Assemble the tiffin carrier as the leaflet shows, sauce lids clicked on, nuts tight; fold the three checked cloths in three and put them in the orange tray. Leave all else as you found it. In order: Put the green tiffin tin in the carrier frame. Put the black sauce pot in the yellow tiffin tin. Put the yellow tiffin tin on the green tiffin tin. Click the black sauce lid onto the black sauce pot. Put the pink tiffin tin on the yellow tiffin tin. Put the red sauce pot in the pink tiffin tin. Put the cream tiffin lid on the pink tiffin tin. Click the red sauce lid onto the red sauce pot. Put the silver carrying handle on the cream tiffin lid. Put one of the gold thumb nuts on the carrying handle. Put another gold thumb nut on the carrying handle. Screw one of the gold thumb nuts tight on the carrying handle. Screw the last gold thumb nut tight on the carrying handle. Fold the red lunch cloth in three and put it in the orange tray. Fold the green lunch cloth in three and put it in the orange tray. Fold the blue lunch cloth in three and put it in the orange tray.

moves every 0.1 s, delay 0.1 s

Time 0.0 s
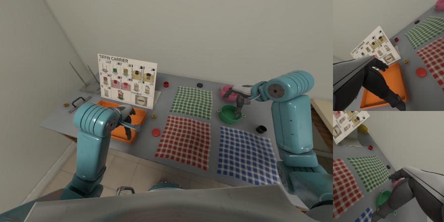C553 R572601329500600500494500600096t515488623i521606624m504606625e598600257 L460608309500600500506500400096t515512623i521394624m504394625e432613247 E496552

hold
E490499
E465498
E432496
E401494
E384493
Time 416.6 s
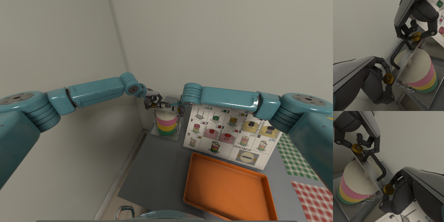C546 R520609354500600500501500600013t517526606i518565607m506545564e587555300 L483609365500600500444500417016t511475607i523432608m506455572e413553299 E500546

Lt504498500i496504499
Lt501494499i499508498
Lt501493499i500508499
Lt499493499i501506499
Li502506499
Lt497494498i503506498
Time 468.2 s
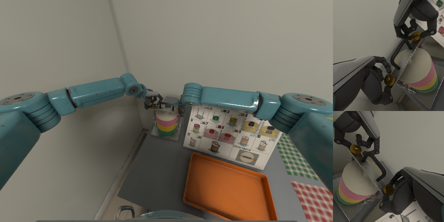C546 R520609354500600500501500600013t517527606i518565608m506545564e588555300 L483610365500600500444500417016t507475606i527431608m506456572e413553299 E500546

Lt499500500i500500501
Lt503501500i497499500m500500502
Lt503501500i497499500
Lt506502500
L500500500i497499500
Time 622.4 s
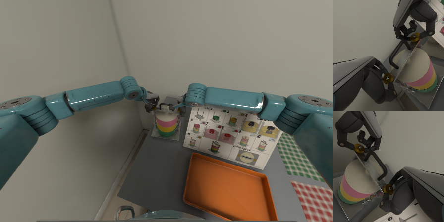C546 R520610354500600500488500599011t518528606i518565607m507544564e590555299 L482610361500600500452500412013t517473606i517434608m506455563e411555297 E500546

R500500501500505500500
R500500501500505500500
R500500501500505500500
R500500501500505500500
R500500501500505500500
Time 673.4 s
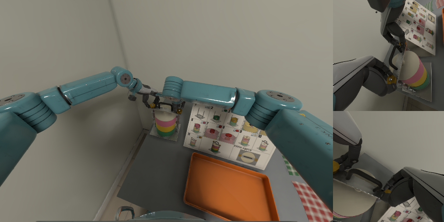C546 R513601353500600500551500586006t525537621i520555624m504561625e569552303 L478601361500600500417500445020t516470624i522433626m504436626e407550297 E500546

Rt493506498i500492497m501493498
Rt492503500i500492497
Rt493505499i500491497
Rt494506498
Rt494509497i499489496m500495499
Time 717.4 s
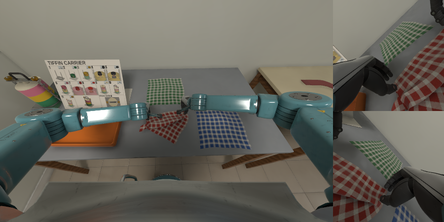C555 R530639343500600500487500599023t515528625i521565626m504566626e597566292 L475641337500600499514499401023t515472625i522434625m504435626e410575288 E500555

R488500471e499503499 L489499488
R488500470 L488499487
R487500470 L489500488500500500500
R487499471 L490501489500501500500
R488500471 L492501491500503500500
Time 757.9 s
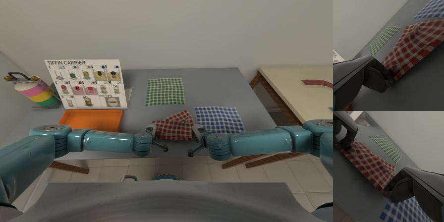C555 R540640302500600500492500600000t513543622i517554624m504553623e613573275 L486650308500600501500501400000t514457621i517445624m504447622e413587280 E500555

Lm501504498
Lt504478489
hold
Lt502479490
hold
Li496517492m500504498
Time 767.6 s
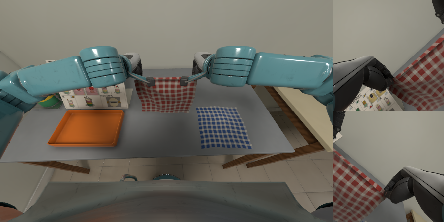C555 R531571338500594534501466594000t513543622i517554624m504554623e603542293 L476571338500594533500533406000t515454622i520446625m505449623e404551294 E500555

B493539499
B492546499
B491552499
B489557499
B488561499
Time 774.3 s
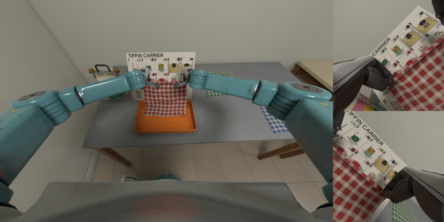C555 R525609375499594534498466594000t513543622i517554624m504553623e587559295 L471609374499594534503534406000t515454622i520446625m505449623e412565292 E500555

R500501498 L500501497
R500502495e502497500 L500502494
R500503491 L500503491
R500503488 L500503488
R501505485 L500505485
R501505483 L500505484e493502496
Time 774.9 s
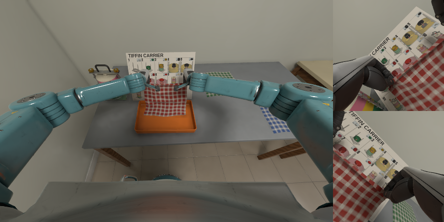C555 R525610372499594534498466594000t513543622i517554624m504553623e588559294 L471610370499594534503534406000t515454622i520446625m505449623e410566291 E500555

R500506482 L501506483e493501496
R500506482 L501505482
R500505483 L500506482
R500506483 L500506483
R501507483 L500506484
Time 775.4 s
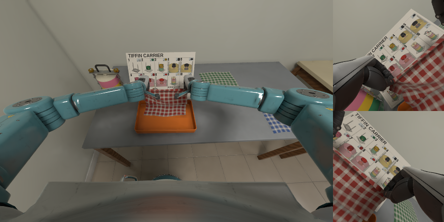C555 R526613363499594535498465594000t513543622i517554624m504553623e592562292 L471613361499594534503534406000t515454622i520446625m505449623e407568288 E500555

R501508483 L500507483
R500509484 L500509484
R500511485 L500511485
R500511486e502504497 L501512486
R500512486 L501512486
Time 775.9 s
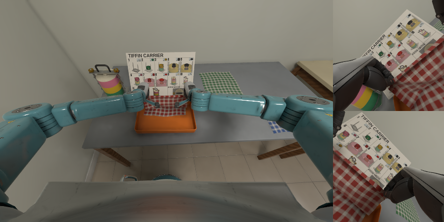C555 R526618354499594534498466594000t513543622i517554624m504553623e595566288 L471618352499594534503534406000t515454622i520446625m505449623e404572284 E500555

R500511486 L500512486
R501512486 L500512486e498504496
R500512486 L500512486
R500512487 L500512487
R500511488 L500511488
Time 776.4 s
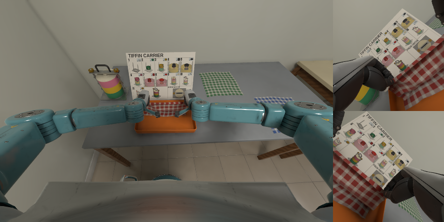C555 R526623347499594534498466594000t513543622i517554624m504553623e596569286 L471623345499594534503534406000t515454622i520446625m505449623e403575282 E500555

R500509489 L500509489
R500507491 L500507491
R500505494 L500505494
R500503498
hold
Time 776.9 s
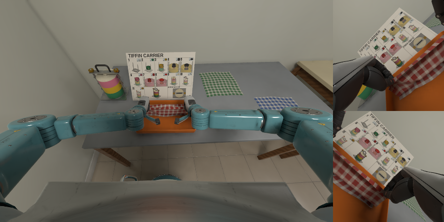C555 R526628342499594534498466594000t513543622i517554624m504553623e596572284 L471628340499594534503534406000t515454622i520446625m505449623e403577280 E500555

R500500500 L501500500
hold
L500500500
hold
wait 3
R500501502 L500501502
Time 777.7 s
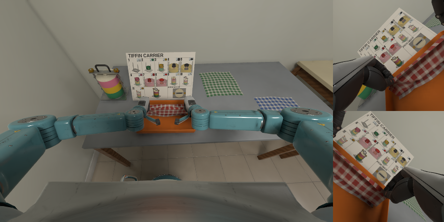C555 R526628342499594534498466594000t513543622i517554624m504553623e596572284 L472628340499594534503534406000t515454622i520446625m505449623e403578279 E500555

R500503504499500500500 L500503504
R500505507 L500505507499500500500
R500506510499500500500 L499506510498500500500
R500508512498500500500e494497505 L500507512498500500500
R500509513498500500500 L500509513498500500500
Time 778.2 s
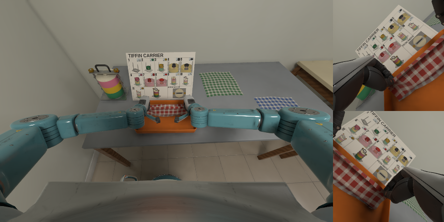C555 R526631346499595532498468595000t513543622i517554624m504553623e594572285 L471631344499595532503532405000t515454622i520446625m505449623e405578280 E500555

R500509514498500500500 L500510514498500500500
R500510513498500500500 L499510514498500500500
R500510513498500500500 L500510512498500500500
R500511512497500500500 L500511511498500500500e506498506
R499512511497500500500 L500512511497500500500e506498506
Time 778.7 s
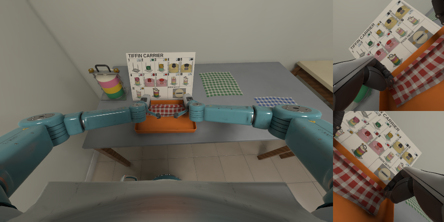C555 R526636352499596529498471596000t513543622i517554624m504554623e591572287 L471636350499596529503529404000t515454622i520446625m505449623e408578282 E500555

R500512510497500500500 L499512511497500500500
R500513509497500500500 L500512510497500499500
R500513509497500500500 L500513509497500500500
R500512509497500500500 L500512508497500500500
R500510508498500500500 L500510508497500500500
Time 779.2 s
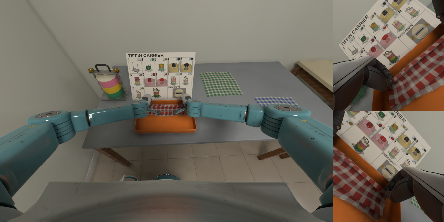C555 R526643357499597523498477597000t513543622i517554624m504554623e586574289 L471643356499597523503523403000t515454622i520446625m505449623e412578284 E500555

R500507506 L499508506
R500505504499500500500 L500505504499500500500
L500503502
R500501501
hold
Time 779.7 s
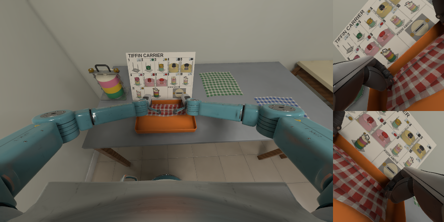C555 R526645359499598521498479598000t513543622i517554624m504554623e584574289 L471645358499598521503521402000t515454622i520446625m505449623e414579285 E500555

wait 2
R500500498 L500500498
R500500496e502496501 L500500496
R500499495e502496501 L500500495
R500498496e503498500 L500500495
R500499497t505516493i502488495m500497499 L500499497t503485493i500514494m500502499
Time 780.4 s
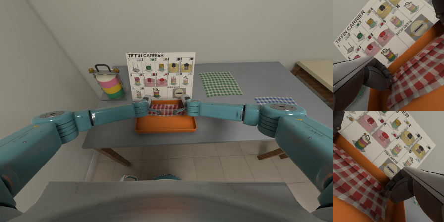C555 R526645357499598521498479598000t513543622i517554624m504554623e585574289 L471645356499598521503521402000t515454622i520446625m505449623e413579284 E500555

R500499498t503502499i503497499m500502501 L500499498t501498499i500505498m499498501
Rt502487502i503509501m500511502 L500498499t500514502i500492500m499489502
R500499499t502484502i502511501m500512502 Lt499518503i500489500m500486503
R500499499t501484502i501512501 Lt500519502i500489500m500487502
Rt500493501i501505500m500503500 L500498500t500509501i500494500m500494501
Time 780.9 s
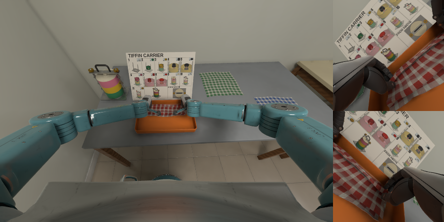C555 R526644357499598521498479598016t515532624i521563625m504564625e586573289 L471644355499598521503521402015t515467624i521438625m504438625e413579284 E500555

R500497500t500499500i500501500 L500496500t500502500i500499500m500499500
R501494500t500501500i500499500 L500494500t500498500
R501489500 L500490500
R500485500 L500485500
R499479498 L500479498e493489504
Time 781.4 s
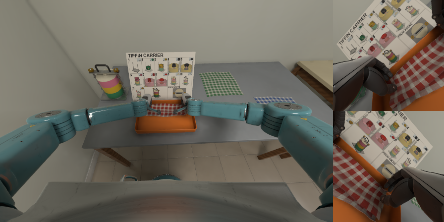C555 R526641356499598521498479598022t515528624i521565625m504565625e587572289 L471641355499598521503521402022t515472625i521435625m504434626e412578284 E500555

R499474496 L500474496e491487504
R500471493 L500471494e490487503
R501473493 L500473492
R500483495 L501483494
L500494498
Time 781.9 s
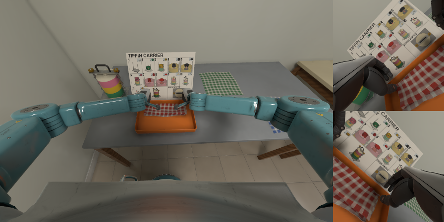C555 R526628354499598521498479598022t515528624i521565625m504565625e591566290 L471628352499598521503521402022t515471625i521435625m504435626e407572286 E500555

hold
hold
hold
B500498500
B501492500
R501500500 B503483500
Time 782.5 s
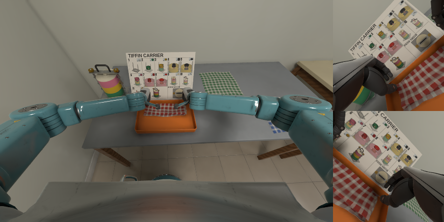C555 R526627354499598521498479598022t515528624i521565625m504565625e592566290 L471627352499598521503521402022t515471625i521435625m504435626e407572286 E500555

B505474500
B506465500
B507458501
B509452501
B510446500
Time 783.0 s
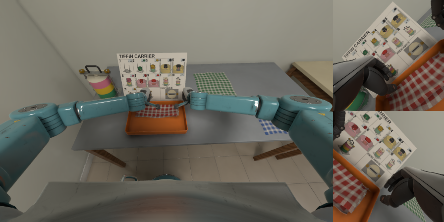C554 R532627358500598521499479598022t515528624i521565625m504565625e598566293 L478627357500598521501521402022t515471625i521435625m504435626e413572292 E500555

B510441500
B511437501
B512435501
B512433501
B511433500
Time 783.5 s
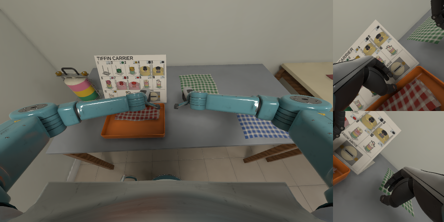C555 R533630359500598521499479598022t515528624i521565625m504565625e598569294 L478630358500598521501521402022t515471625i521435625m504435626e413575293 E500555

B511434500
B511436501
B511439501
B510444500
B509449500
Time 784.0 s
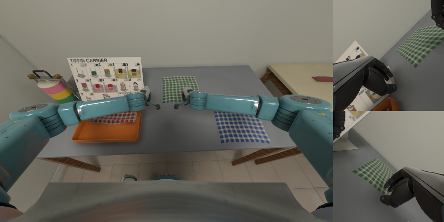C555 R534626359499598521498479598022t515528624i521565625m504565625e600565295 L480626357499598521502521402022t515471625i521435625m504435626e415570292 E500555

B508455501
B507462501
B505470500
B504478500
B502487500
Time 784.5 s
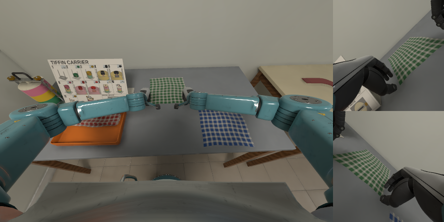C555 R530628358499598521498479598022t515528624i521565625m504565625e596567294 L475628356499598521503521402022t515471625i521435625m504435626e411573290 E500555

hold
hold
hold
hold
hold
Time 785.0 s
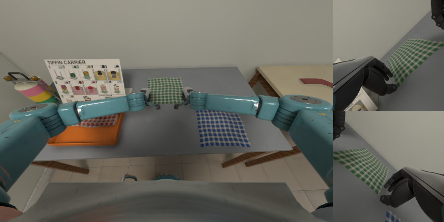C555 R526623361499598521498479598022t515528624i521565625m504565625e592562297 L471623359499598521502521402022t515471625i521435625m504435626e407568293 E500555

hold
hold
R500502502499500500500m500501500 L500502502499500500500t500501500
R500504505 L499504504
R500506508498500500500 L499506508498499500500
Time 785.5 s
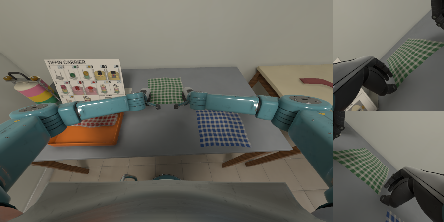C555 R529631360499598520498480598022t515528624i521565625m504565625e595569296 L474631358499598520503520402022t515472625i521435625m504435626e410575291 E500555

R500508511496500500500 L498508510496499500500
R500510513495500500500 L498510512495499499500
R500511515495499500500 L498511513495499499500
R500512516496499500500 L498512514495498500500
R500512516496500500500 L497512515496498500500
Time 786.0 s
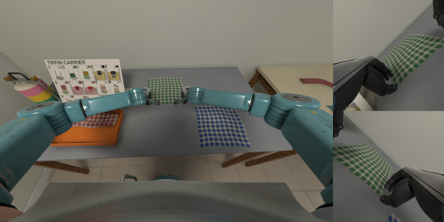C555 R529636366499599513497487599022t515528624i521565625m504566625e591569298 L473636364499599513505513401023t515472625i521435625m504435626e414575293 E500555

R500512515495500500500 L498512514496499500500
R500511515495500500500 L498512514495499499500
R500511516495500500500 L497512514495498499500
R500512515495499500500 L498512513495498500500
R500512513496499500500 L498513511496499500500
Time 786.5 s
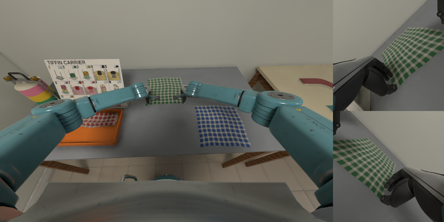C555 R529643375499600503496497600022t515528624i521565625m504566625e580570301 L472643372500600503509503400023t515472625i521435625m504435626e423575296 E500555

R500513510497500500500 L498513508497499500500
R500514506 L499514504
R500514502 L500513502500500500500
R501512500 L500511501
R500508500 L500508500
